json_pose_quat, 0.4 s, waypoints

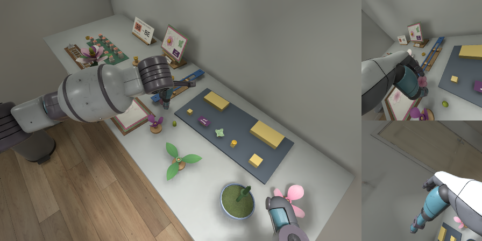R 706 39 1285, 70 71 7, 71 -70 2, 119, tips 21 -14 152, 30 130 154, 6 130 155. L 742 588 931, 0 3 -100, -36 -93 -3, 38, tips 22 -28 153, 30 -86 155, 6 -86 154. Camera 557 100 1473, 28 54 -79, 89 -45 1
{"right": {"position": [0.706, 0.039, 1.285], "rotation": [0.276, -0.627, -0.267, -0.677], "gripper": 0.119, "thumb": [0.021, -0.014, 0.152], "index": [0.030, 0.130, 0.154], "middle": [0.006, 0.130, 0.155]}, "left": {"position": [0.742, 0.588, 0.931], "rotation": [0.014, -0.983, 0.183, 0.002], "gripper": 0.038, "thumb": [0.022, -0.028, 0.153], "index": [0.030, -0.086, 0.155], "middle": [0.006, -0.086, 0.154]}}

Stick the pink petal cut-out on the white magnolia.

{"right": {"position": [0.706, 0.039, 1.286], "rotation": [0.275, -0.628, -0.267, -0.678]}, "left": {"position": [0.618, 0.670, 0.921], "rotation": [0.010, -0.913, 0.407, -0.002], "gripper": 0.023, "thumb": [0.022, -0.031, 0.153], "index": [0.030, -0.084, 0.154], "middle": [0.006, -0.084, 0.154]}}
